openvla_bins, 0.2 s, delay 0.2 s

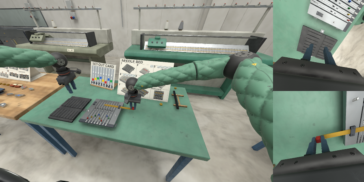R -25 125 712, 0 80 60, -98 -12 15, 17. L -451 -9 670, -1 80 60, -2 60 -80, 36. Base. Head 12 37. Camera 591, 0 -80 -60

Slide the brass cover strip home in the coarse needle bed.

111 126 131 128 128 128 1 128 128 128 128 128 128 83 128 128 128 128 128
